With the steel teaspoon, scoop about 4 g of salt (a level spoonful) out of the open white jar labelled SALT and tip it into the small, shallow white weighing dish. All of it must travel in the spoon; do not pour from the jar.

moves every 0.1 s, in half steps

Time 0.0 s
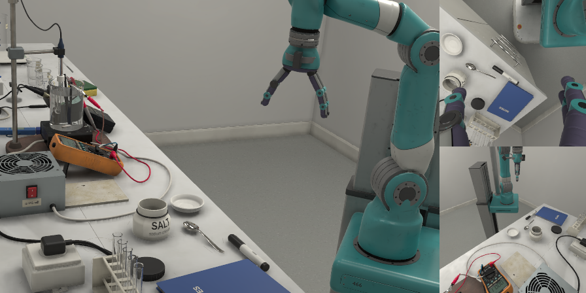C520 R545600584500600500594500467106t500437622i510562623m490562623e607566590

hold
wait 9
R499504502502494501500
R498510504504484502500
R495524507507472499500
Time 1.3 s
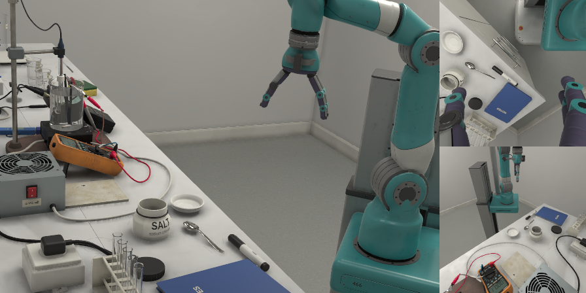C520 R545601585499600502597501474106t500437622i510562623m490562623e607566590

R487538510509460495500
R478554510511450494500
R472564509512442492500
R466572509511438490500
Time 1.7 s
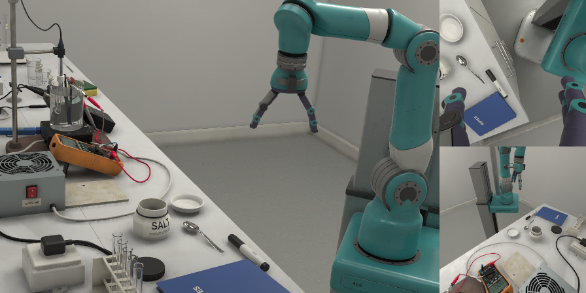C520 R541613587503599510599496511106t500437622i510562623m490562623e605566590

R459576508510436487500
R453580508508434486500
R452584505507434488500
R446588503505436489500
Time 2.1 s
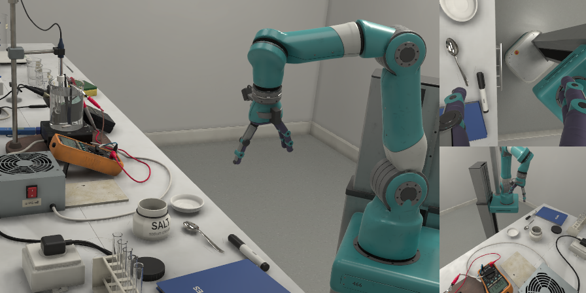C520 R531630589506598518582485555106t500437622i510562623m490562623e594567588

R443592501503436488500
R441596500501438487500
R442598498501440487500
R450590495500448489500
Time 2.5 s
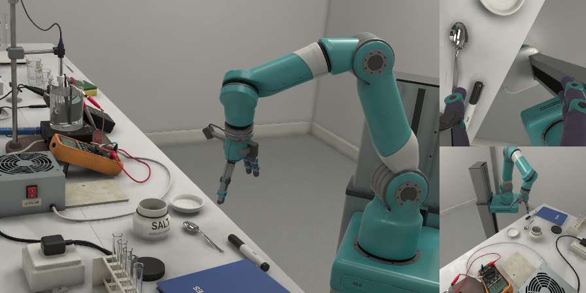C520 R519650589507597522549477584106t500437622i510562623m490562623e579572586

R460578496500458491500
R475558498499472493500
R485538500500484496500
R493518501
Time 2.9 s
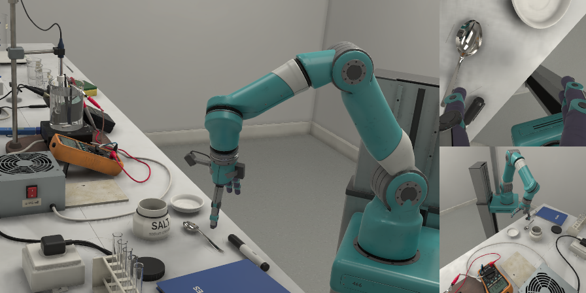C520 R514661588508597523532475591106t500437622i510562623m490562623e569577584

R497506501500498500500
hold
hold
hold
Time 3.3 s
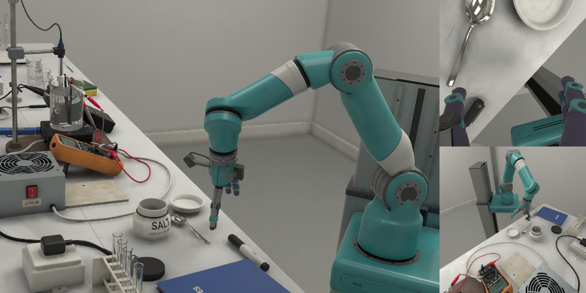C520 R514661588508597523532475592106t500437622i510562623m490562623e568578584

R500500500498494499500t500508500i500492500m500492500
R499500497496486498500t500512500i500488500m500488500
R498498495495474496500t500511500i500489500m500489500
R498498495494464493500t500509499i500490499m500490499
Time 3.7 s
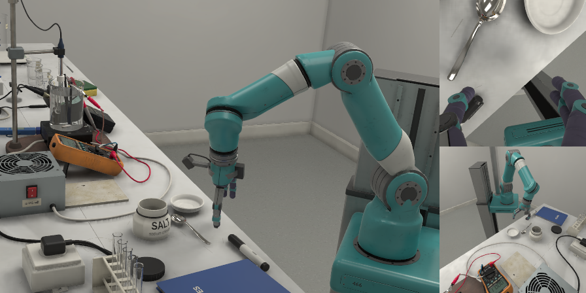C520 R514661588507597522519477596089t500448623i510551624m490551624e568577584

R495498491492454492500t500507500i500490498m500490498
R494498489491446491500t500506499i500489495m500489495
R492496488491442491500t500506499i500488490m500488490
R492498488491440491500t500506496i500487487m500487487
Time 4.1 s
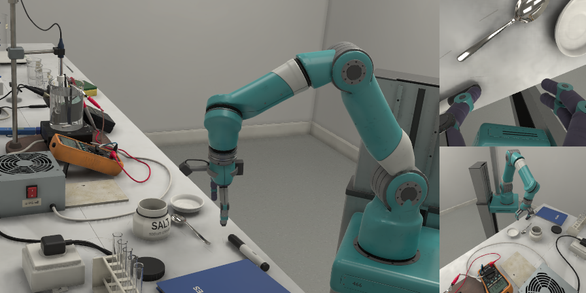C520 R513661585505598518480483596067t500455622i510536617m490536617e569577584

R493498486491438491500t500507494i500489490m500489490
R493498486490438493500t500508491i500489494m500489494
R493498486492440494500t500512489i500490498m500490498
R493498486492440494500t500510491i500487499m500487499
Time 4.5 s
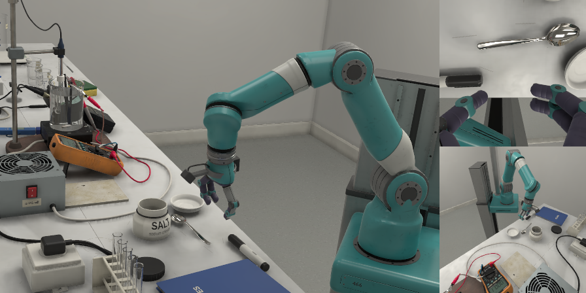C520 R511660582503599514440491579042t500467612i510524609m490524609e569577584

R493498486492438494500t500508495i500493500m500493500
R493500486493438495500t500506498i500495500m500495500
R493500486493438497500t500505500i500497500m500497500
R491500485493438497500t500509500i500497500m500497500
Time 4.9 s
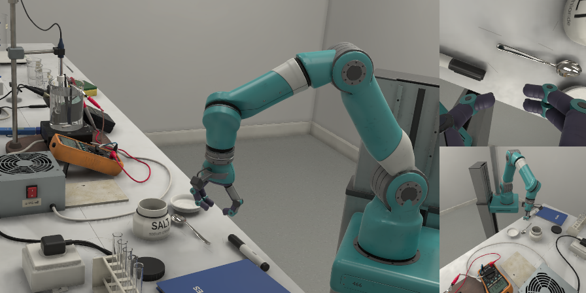C520 R510660579501600510411497546028t500475608i510517609m490517609e568577583

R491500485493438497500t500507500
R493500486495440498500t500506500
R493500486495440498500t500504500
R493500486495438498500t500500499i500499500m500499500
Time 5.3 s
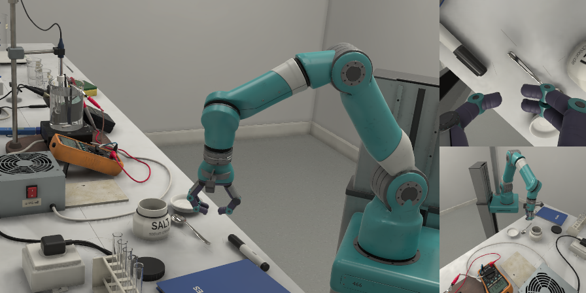C520 R508660576500600506400499504019t500482608i510515609m490515609e568578583

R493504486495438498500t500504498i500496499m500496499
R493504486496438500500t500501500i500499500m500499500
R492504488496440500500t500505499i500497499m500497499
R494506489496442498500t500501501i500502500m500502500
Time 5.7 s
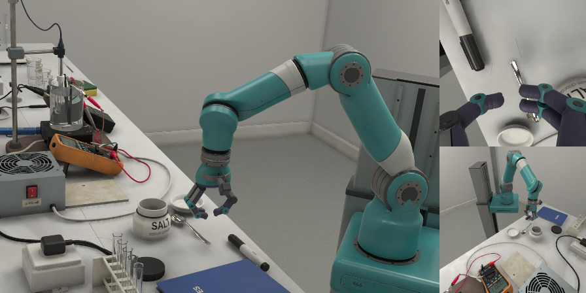C520 R507661573499600502408500461014t500484607i510513609m490513609e567578583

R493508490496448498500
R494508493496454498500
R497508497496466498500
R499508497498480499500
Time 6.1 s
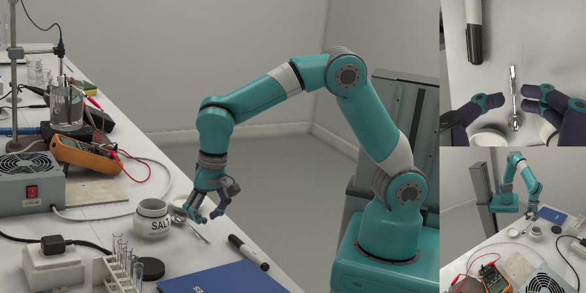C520 R506663572499600500423499436016t500484608i510515609m490515609e565579583

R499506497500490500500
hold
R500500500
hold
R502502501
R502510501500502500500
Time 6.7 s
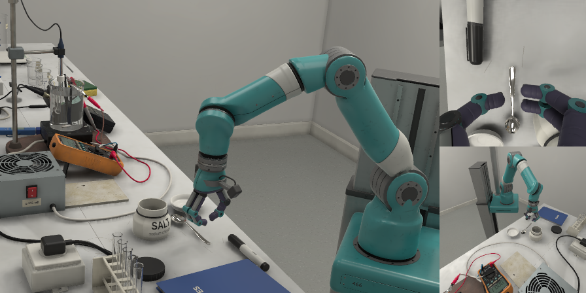C520 R506663572499600500425499434016t500484608i510515609m490515609e565580582

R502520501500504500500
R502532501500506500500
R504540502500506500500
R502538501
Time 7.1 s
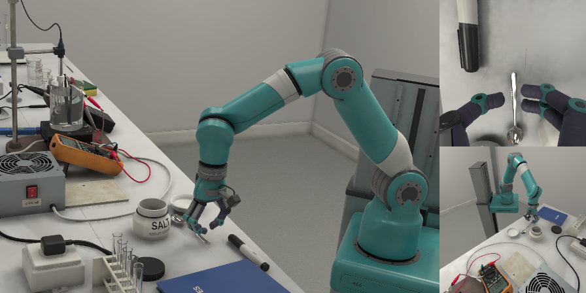C520 R506669572499600500423500436016t500484608i510515609m490515609e563581582

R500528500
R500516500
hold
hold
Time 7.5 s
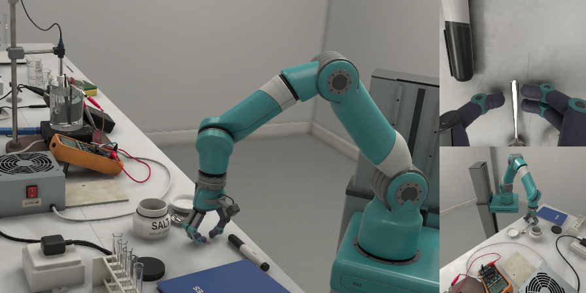C520 R506673572499600500423499437016t500484608i510515609m490515609e562582582

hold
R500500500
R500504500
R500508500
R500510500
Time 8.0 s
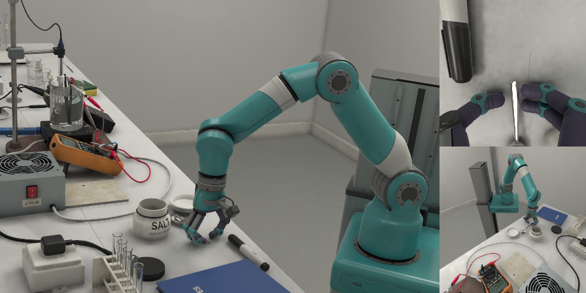C520 R506674572499600500423499437016t500484608i510515609m490515609e562582582

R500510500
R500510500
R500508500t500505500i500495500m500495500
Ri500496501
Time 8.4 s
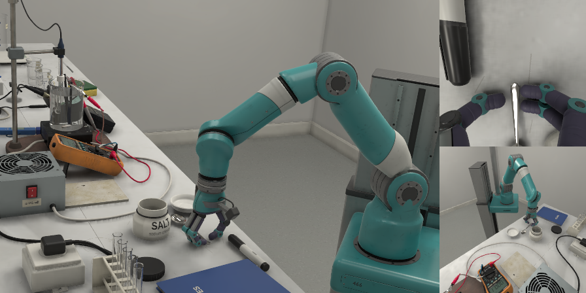C520 R506675572499600500423499437013t500486607i510513608m490513608e561583582

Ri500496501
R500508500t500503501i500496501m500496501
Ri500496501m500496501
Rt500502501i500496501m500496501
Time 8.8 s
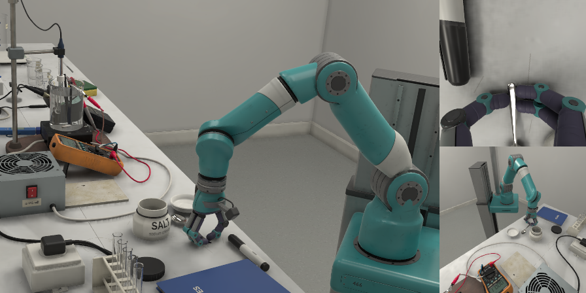C520 R506675572499600500423499437005t500490607i510509608m490509609e561583582

Rt500498501i500501501m500501501
R502510501t500500499i500500499m500499499
Rt500501499i500499499
R502508501t500502500i500498500m500498500
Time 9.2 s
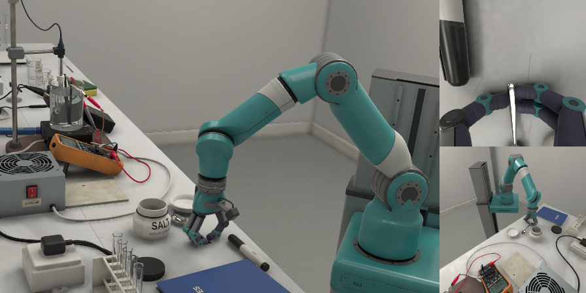C520 R506676572499600500423499437005t500490606i510509607m490509608e561583582

hold
hold
R500500500
hold
hold
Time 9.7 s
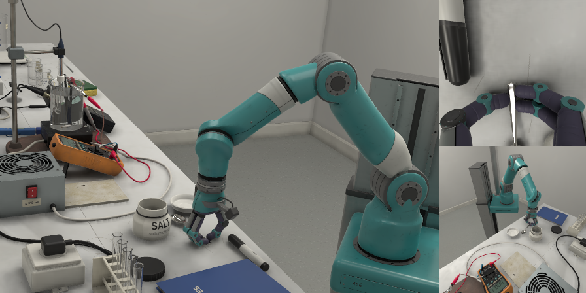C520 R506675572499600500423499437005t500490608i510509609m490509609e561583582

R502500501i500498499m500498499
Rt500503499
R500498500m500497499
R500498500
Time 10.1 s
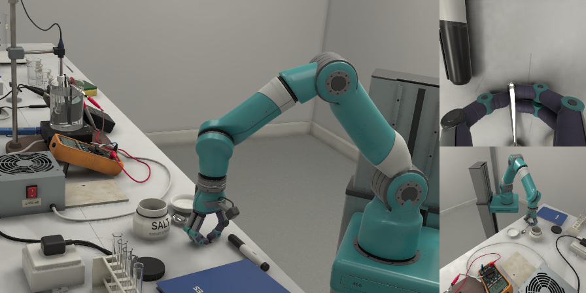C520 R506675572499600500423499437004t500490608i510509609m490508609e561583582

R500496500
R500494500
R500490500
R500486500
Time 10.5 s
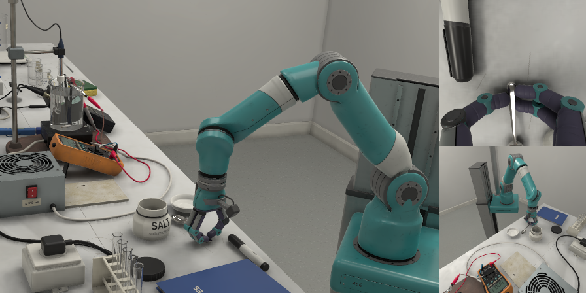C520 R506673572499600500423499437004t500490608i510509608m490508609e562582582

R500482500
R498478499497502501500
R495474496496506505500
R491462491491514511500
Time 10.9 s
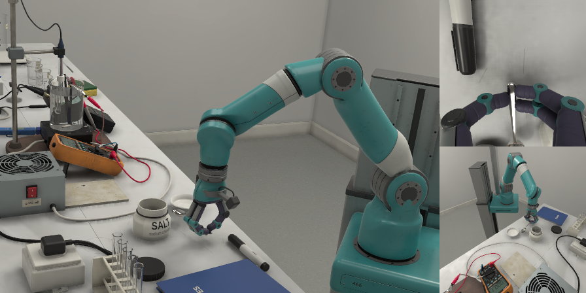C520 R506669572497600498421496439004t500490608i510509608m490508609e564581582

R483448488486520516500
R476438485481526518500
R469438482477532518500
R464442482473536517500
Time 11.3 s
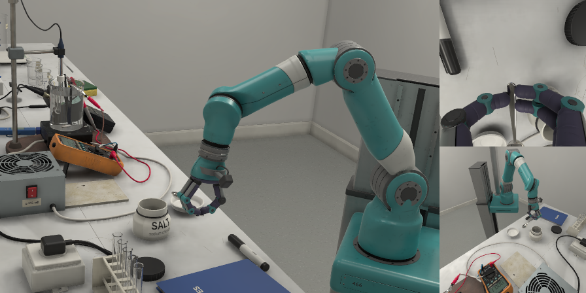C520 R500656568483597486412478458004t500490608i510509608m490508609e570577584

R462446483472536514500
R461450485471536511500
R462452488471536511500
R460454491469536510500
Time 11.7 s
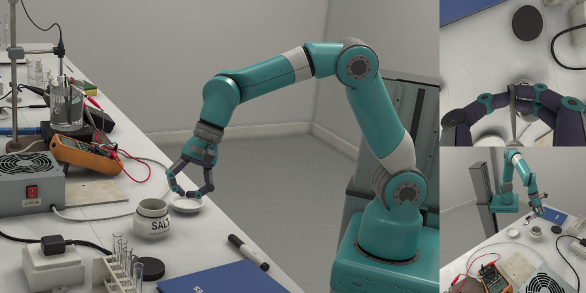C520 R492646565470591472407465488004t500490608i510509608m490508609e572575586

R461458494470536509500
R462460496469538506500t500504497i500498500
R461462498467538505500
R462462503467536505500
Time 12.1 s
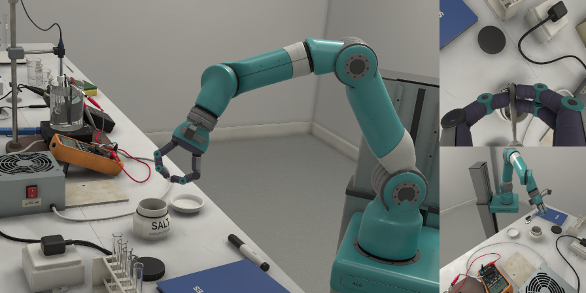C520 R483637564457582462410463521004t500490608i510509609m490508609e572575588

R462466507468536503500
R465470511469534502500
R464472512467534501500
R465474515465534500500
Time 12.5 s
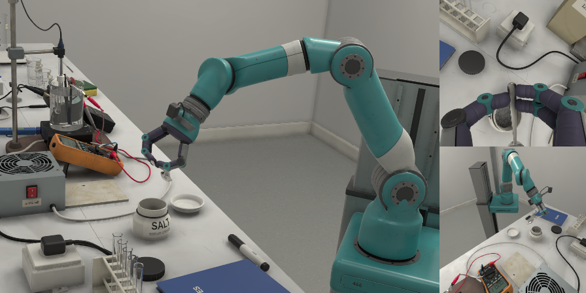C520 R475631566447572456419471551004t500490608i510509609m490508609e570576590

R466476518466534498500
R469480521466534498500
R471484522467534496500
R472488525467534496500
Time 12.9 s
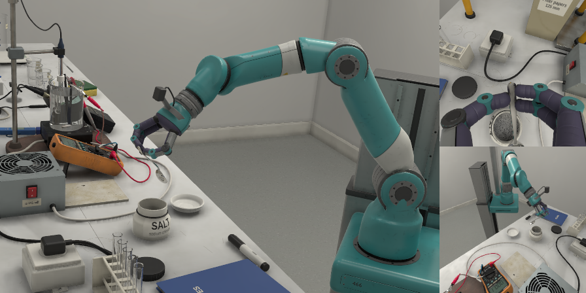C520 R469626571437563454434488574004t500490608i510509609m490508609e569577592

R473490525466534494500
R474494528466534494500
R476498529466532494500
R478502530465532491500
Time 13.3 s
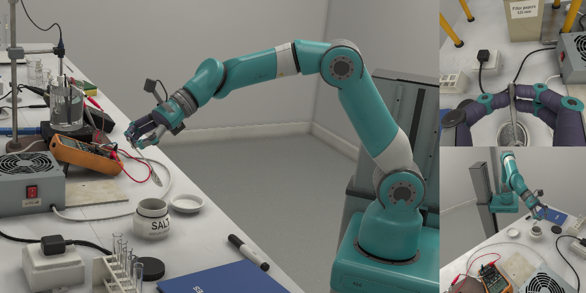C520 R463625576429555455453512588004t500490608i510509609m490508609e567578594

R481506533465532491500
R484510532467530490500i500497499m500496498
R486514531467530490500
R488516527470526489500t500504498i500496499m500495497
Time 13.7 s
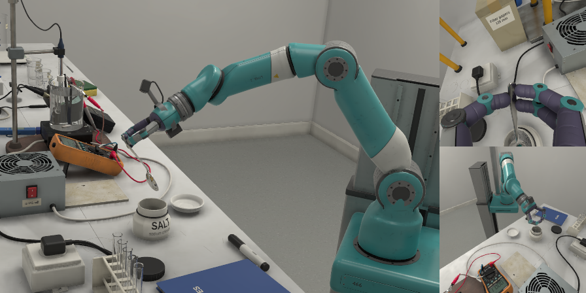C520 R460628583424550458475536590004t500491607i510509610m490509610e565579597

R492518523475522491500
R495514517484516493500t500505497i500495497m500494496
R497510512489512495500
R499506506495506498500
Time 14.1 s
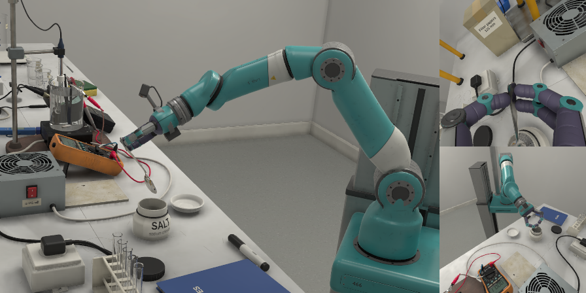C520 R459630586422549461486548587004t500491607i510508610m490508609e564580598

hold
R501500498
hold
hold
hold
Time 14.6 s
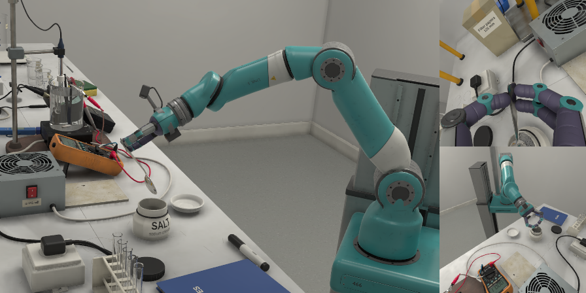C520 R459630586422549461486548587004t500491607i510508610m490508609e564580598

R503508493500500504500
R509518489502502510500
R511526490502502510500
R510528491501502507500
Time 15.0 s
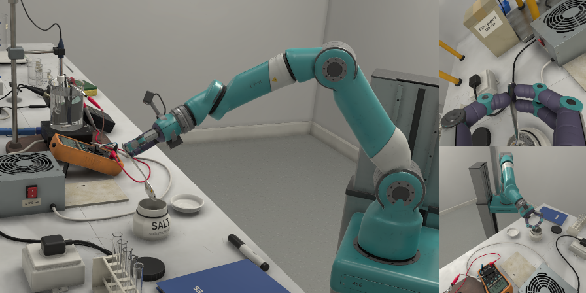C520 R460633585419545462485546587004t500491607i510508610m490508609e565580597

R508534492
R508540492501500498500
R507540494500500496500
R506540496496500494500
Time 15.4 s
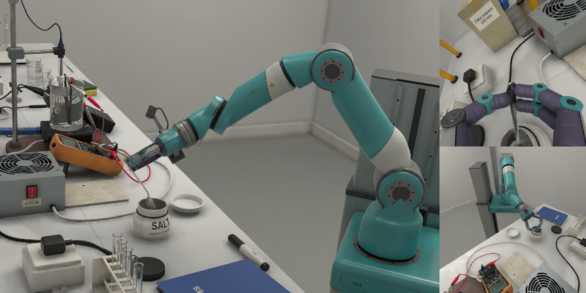C520 R462641583419545463485546587004t500491607i510508610m490508609e563581596

R506534496496500494500
R505528498495500491500
R503524497495500491500
R500522500493500490500t500504498i500496497m500495497
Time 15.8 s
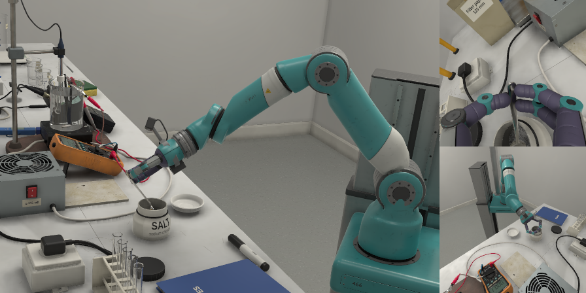C520 R463647583421548461488550586004t500491607i510508610m490508609e561583597

R500514500t500501499i500498499m500498499
Rt500499500i500501500m500501500
Rt500498500i500502500m500502500
Rt500496500i500504500m500504500
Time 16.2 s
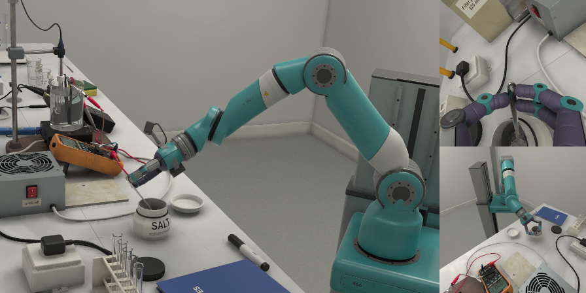C520 R463649583423549460489552585005t500490607i510509610m490509609e560584597

Rt500495500i500505500m500505500
Rt500492501i500509500m500509500
hold
hold
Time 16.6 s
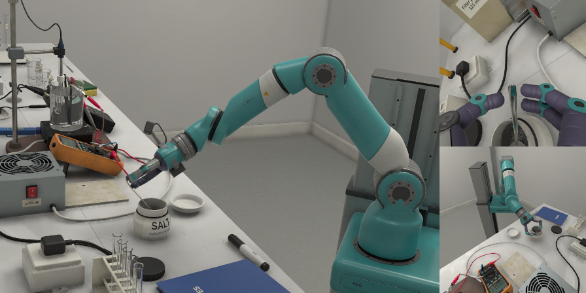C520 R463649583423549460489552585019t500483608i510516610m490516609e560584597

Rt500498500
hold
hold
hold
